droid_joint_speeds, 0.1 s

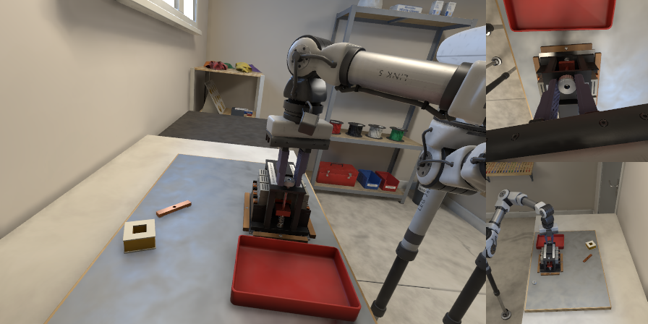R joints -78 112 71 119 62 95 -146, 612 85 154, 0 0 -100, 98 18 0, 24. Torso joints 556. Base. Camera 706 539 364, 0 -93 -38, -99 -5 10

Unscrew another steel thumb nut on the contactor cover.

[0.00, 0.01, 0.01, -0.01, -0.01, 0.00, -0.07, 0.69, -0.001, 0.000, 0.000, 0.00]
